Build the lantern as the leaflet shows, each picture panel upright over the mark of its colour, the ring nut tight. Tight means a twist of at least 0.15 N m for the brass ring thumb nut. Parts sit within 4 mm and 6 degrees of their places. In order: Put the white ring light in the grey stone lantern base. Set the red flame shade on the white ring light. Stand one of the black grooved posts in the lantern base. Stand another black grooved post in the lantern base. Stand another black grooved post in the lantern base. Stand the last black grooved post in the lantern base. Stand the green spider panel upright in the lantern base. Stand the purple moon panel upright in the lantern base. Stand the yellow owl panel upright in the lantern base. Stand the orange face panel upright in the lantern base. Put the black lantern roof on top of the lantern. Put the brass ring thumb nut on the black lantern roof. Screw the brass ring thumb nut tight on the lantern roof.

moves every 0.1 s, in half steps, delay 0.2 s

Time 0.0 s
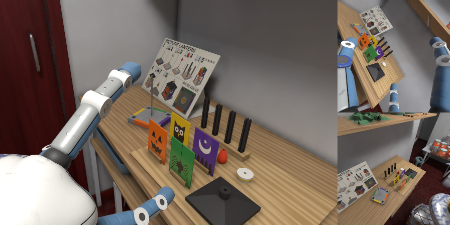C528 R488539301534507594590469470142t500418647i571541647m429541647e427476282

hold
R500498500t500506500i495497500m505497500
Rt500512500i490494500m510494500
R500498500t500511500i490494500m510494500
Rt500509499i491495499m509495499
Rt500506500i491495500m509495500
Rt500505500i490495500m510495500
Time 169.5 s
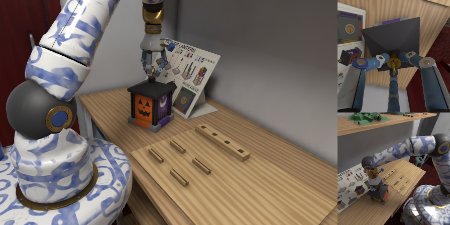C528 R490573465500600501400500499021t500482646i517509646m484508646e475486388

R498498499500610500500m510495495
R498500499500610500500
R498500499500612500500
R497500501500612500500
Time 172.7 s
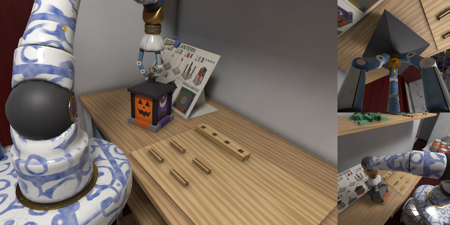C528 R490573465500600500455501411023t500482646i518510646m483509646e447488399

R501500498500424500500t500498500i502501500m499502500
R500500500500402500500t500498500i502501500m499502500
R500500500500390500500t500496500i504502500m498502500
R500500500501388498500t500497500i502501500e516492491
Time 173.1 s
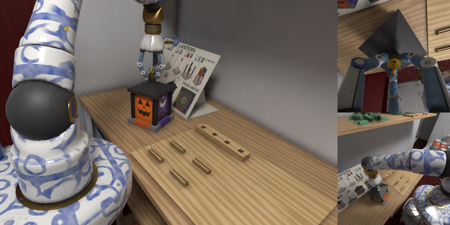C528 R490573465500600500501500400027t500479646i519511646m481510647e450487398

R500498500503388499500t500497500i501500500
R498498499502388501500m499501500
R501498498500386500500m499501500
R500500500500388500500t500499500i500500501
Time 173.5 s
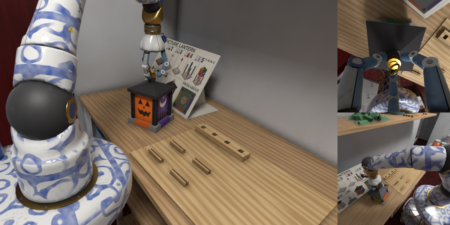C528 R490573465500600501579500439033t500475647i521512646m479512647e454486395

R500498500500388500500i501501501
R500498500500388500500
R501498498500388500500
R501500498500390500500
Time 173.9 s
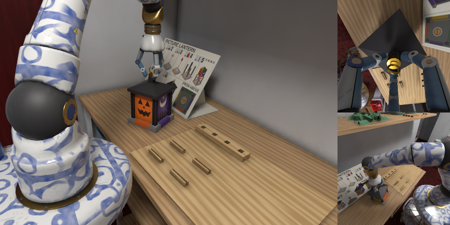C528 R490573465501600501600499506034t500475647i522513647m478512647e458485394

R501500498502388501500
R500500500502388501500
R500498500500388500500
R500498500501388498500
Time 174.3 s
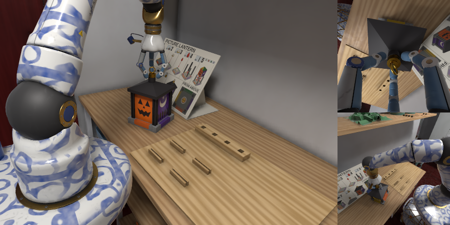C528 R490573465500600502558499582034t500475647i522513647m478512647e463484392

R500500500501388498500
R501500498500390500500
R500500500500390500500
R500500500500388500500e514502497
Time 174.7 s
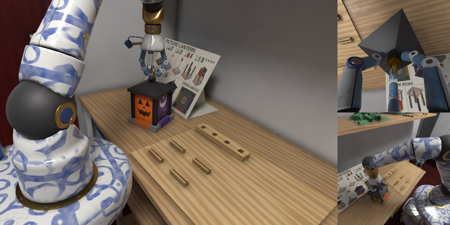C528 R490573465500600502491498600034t500475647i522513647m478512647e467484390

R500498500500388500500
R500498500500388500500
R503500499501390498500
R501500498501390498500
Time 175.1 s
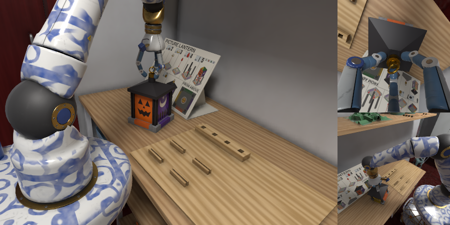C528 R490573465499600501422499562034t500475647i522513647m478512647e471485389

R498500499500390500500
R500498500500388500500
R500500500500388500500
R498500499501392498500t500503500i497498500m503499500
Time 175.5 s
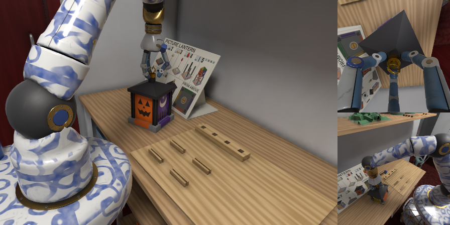C528 R490573465499600500403500476035t500475647i522513647m478512647e476486388

R500500500501412498500t500505500i495497500m505497500
R500498500500436500500t500505500
R500498500500468500500t500505500i495497500m505497500
R500500500500496500500t500505500i495497500m501500500
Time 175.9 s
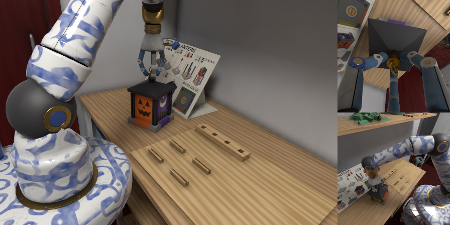C528 R490573465500600500429500430026t500479647i518511647m482510647e479487387

R501500498500524500500t500501499i497498498m503498498
R500500500500548500500t500504497i494496496m508496496
R498500499500576500500t500507496i490495494m512493494
R500500500500598500500
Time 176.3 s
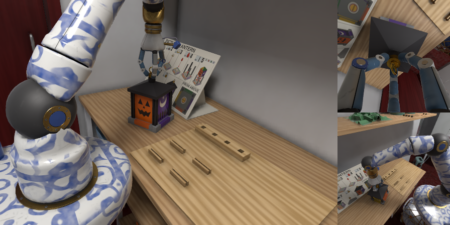C528 R490573465500600500421500439023t500480646i517509647m483510647e479487387

R500498500502608501500t500508497i488496495m511492494
R500498500500612500500
R500498500499612502500
R500498500499612502500
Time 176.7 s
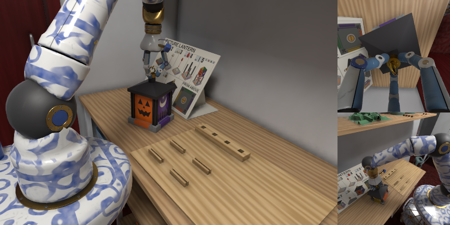C528 R490573465500600501400500508022t500481646i517508646m483510646e474485388

R500500500500610500500
R500500500500610500500
R500498500500610500500
R503500499499610502500
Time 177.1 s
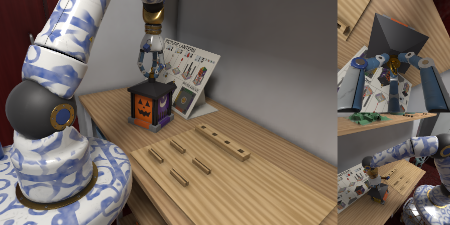C528 R490573465500600501437499578022t500481646i517508646m483510646e470485389

R503500499499610502500i488497495m510491494
R501500498500612500500
R501500498500612500500
R501500498500612500500
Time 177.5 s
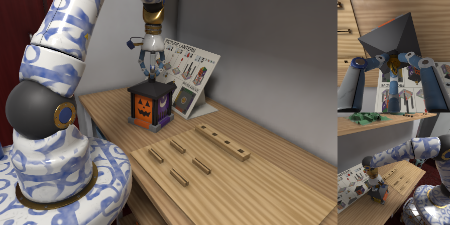C528 R489573465500600502511498599022t500482646i517509646m483510646e466484391

R503500499499612502500e473502511
R501500498499612502500
R501500498500610500500
R502500497498612499500
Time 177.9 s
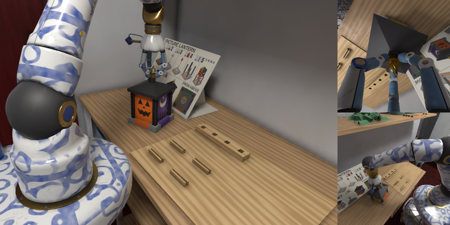C528 R490573465500600502585499553022t500481646i516509646m483509646e461484392

R502500497497612501500
R502500497499610502500
R501500496500610500500
R499500497500612500500
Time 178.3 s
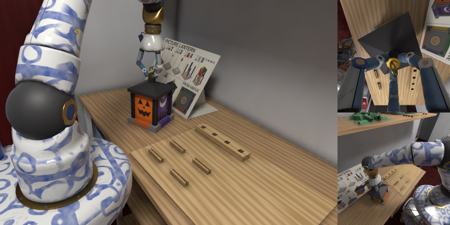C528 R490573465500600501599500486022t500481646i516509646m483509646e457485394

R499500497500612500500
R499500497497612501500
R499500497497610501500i488498495
R499500497499612502500
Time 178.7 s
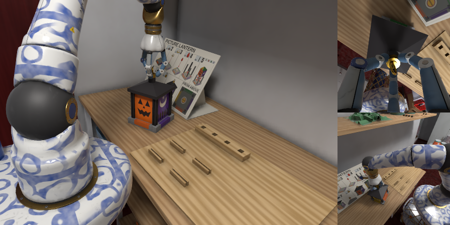C528 R490573465500600501558501419022t500481646i516509646m483509646e453486396

R499500497500610500500
R498500499498606499500
R498500499498588499500m511494495
R498500499500566500500
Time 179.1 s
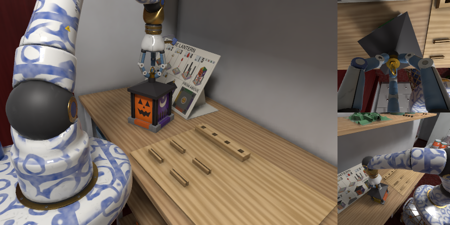C528 R490573465500600501483501401022t500481646i515509646m482508646e449487398

R498500499499536502500
hold
hold
R498500499500502500500t500506498i492498497m509495496
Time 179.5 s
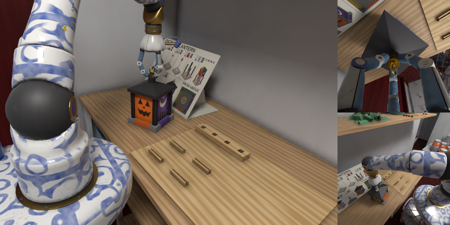C528 R490573465500600500454500411022t500481646i515509646m482509646e447488399

R498500499500500500500t500502499i497499499m503498499
R498500499500480500500t500499500i501500500m499500500
R500500500500456500500t500499500i501501500m499501500
R500500500500426500500t500498500i501501500m498501500
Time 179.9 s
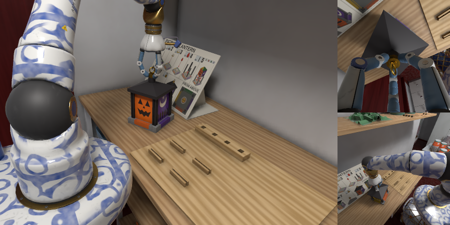C528 R490573465500600500462500408024t500480646i517510646m481509647e447488399

R498500499502404501500t500498500i502501500m498502500
R498500499502392501500t500497500i503502500m497502500
R500500500502390501500
R502498501500390500500i503502500
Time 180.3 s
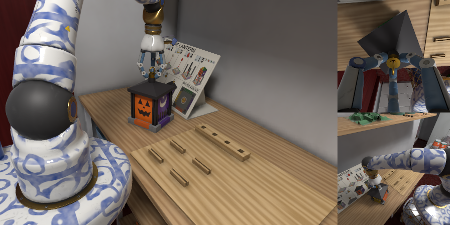C528 R490573465500600500519500402029t500477647i518511646m479511647e451487397

R500498500500392500500t500499500m499501500
R500500500502392501500i502501500m500501500
R500500500502390501500t500499500e515496493
R501500498502392501500i501500500
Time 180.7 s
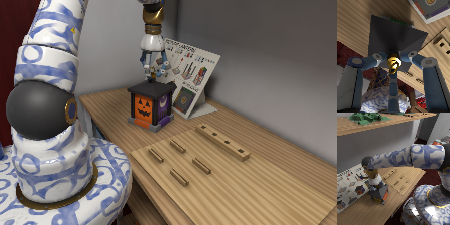C528 R490573465500600500583500444034t500475647i521513646m478512647e456486395

R498498499500390500500
R500498500500392500500
R500498500502392501500
R500500500502392501500
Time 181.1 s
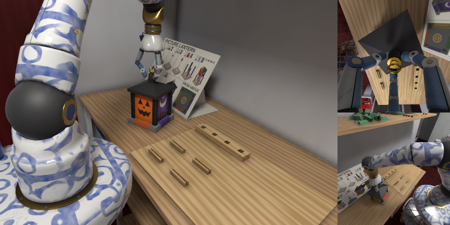C528 R490573465500600500598500520035t500475647i522513646m478512647e459485394

R500500500500392500500
R500500500500392500500
R500500500500392500500
R500500500500392500500
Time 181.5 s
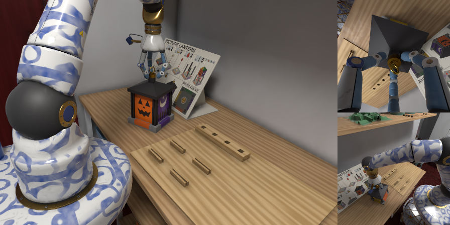C528 R490573465500600500547500588035t500475647i522513646m478512647e463485392

R500500500500392500500
R500500500500392500500
R501500498500390500500
R500500500499392502500
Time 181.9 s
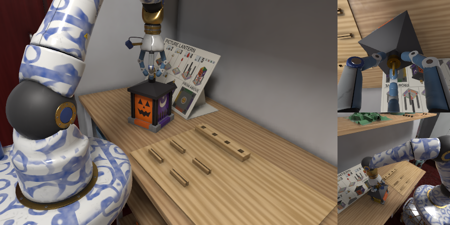C528 R490573465500600500472500596035t500475647i522513646m478512647e467485391

R498498499499392502500
R500498500500392500500
R499498497502390501500
R500500500502390501500
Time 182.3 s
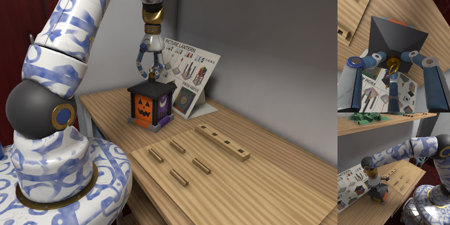C528 R490573465500600500417500556035t500475647i522513646m478512647e472485389

R500500500500396500500t500503500i498499500m503499500
R500500500500414500500t500505500i496498500m505498500
R498500499500436500500t500505500e504502498
R500500500500468500500t500505500i496497500m505497500
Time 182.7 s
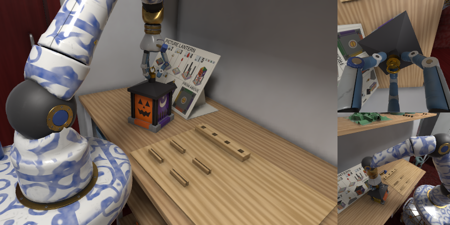C528 R489573465500600500401500487030t500477647i520512647m480512647e476486388

R500498500500496500500t500505500i496497500m505497500
R500500500500524500500t500500499i496497500m502498500
R498500499500548500500t500502499i499499500m503498499
R498500499500576500500t500506497i495497497m507495496
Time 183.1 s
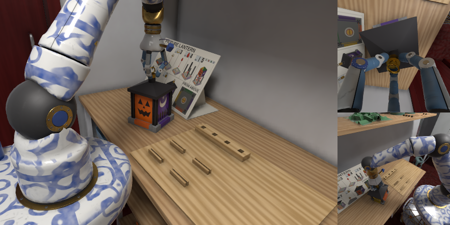C528 R489573465500600500401500484024t500479647i517509647m483511648e475486388

R500500500500600500500t500510496i491496495m510492494
R501500498500612500500t500511495i489495494m512491493
R501500498500612500500t500510496i490495495m511491494
R501498498498612499500
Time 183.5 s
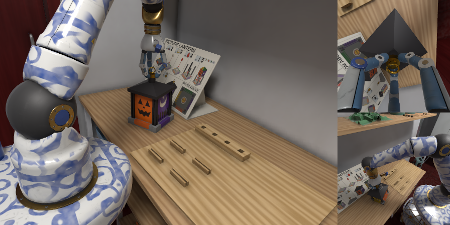C528 R489573465500600500410500544021t500481646i516509646m484510647e472485389

R501498498498612499500m511490494
R501500498500612500500
R499500497500612500500
R499500497500614500500
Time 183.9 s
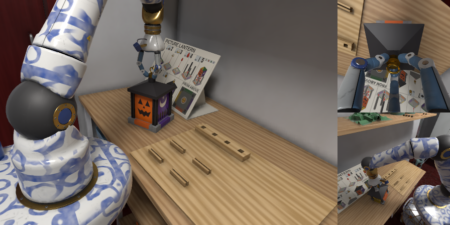C528 R489573465500600500469500595021t500481646i516510646m485511647e468485391

R499500497499608502500
R499498497499590502500m510488494
R499500497498566499500
R499500497498536499500
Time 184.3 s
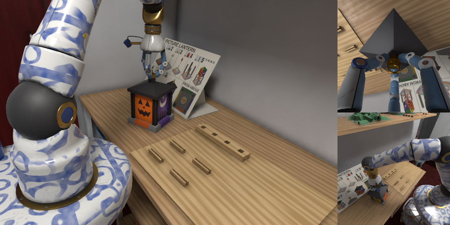C528 R490573465499600500547500588021t500481646i516509646m485511647e464485392

hold
hold
hold
R499500497500516500500t500513494i483492491m514483489
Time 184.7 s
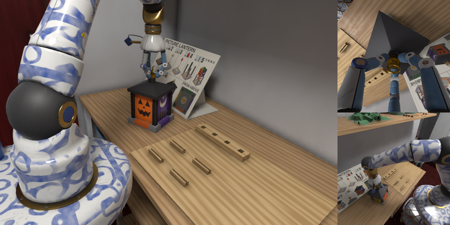C528 R490573465500600500557500582021t500481646i516509646m485511647e463485392

R499500497500532500500t500517492i479489488m518481486
R498498496500540500500
R498498496500540500500m518481486
R499500497500540500500i479490488m518480486
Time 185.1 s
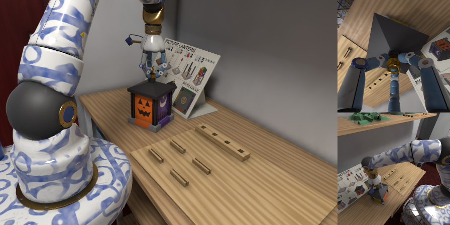C528 R490573465500600500571500570020t500482646i516509646m486511646e462485392

R498500499500542500500
R498498499500542500500
R497498498500542500500
R497498498498542499500m517479487
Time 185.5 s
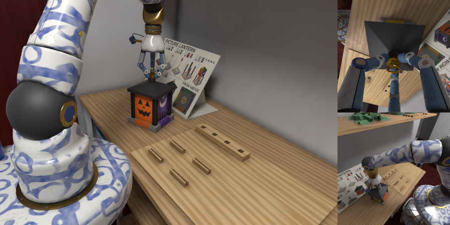C528 R490573465500600501588500547020t500482646i516508646m486511646e461485393

R498498499498540499500
R500500500502488501500i478491487m516478486
R500500500502472501500
hold
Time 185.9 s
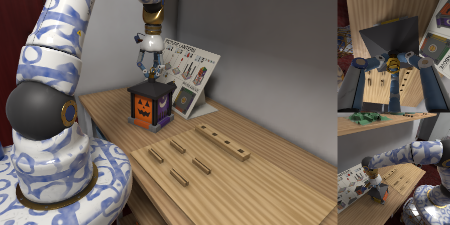C528 R490573465500600501593500536020t500481647i516508646m486510646e460485393

hold
R498498499i479491488
R498498499500504500500
R498498499500514500500
R498500499500522500500
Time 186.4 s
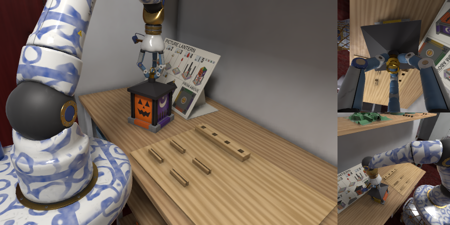C528 R490573465500600500593500538020t500481647i515509646m485510647e460485393

R498500499500526500500m516478486
R498498499500522500500
R497498501500514500500i478493489
hold
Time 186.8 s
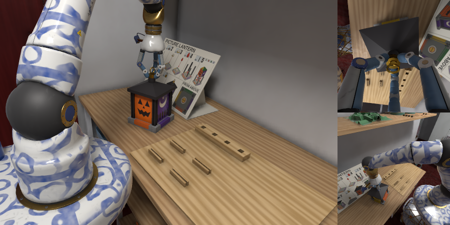C528 R490573465500600500597500523020t500481647i516507646m487511646e460485393

Ri478495488m514475485
hold
hold
Ri479494489m514477486
